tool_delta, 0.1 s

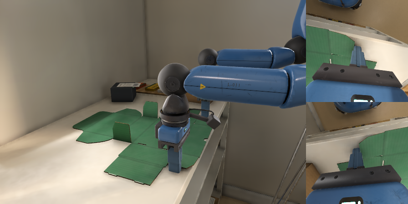R 199 329 789, 0 100 0, -42 0 -91, 0. L 46 330 457, 0 100 -1, -42 0 -91, 0. Base. Camera 342, -1 32 95, 100 3 0

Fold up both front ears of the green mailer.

R499506501500500500501 L500494501501499500500 B500500500
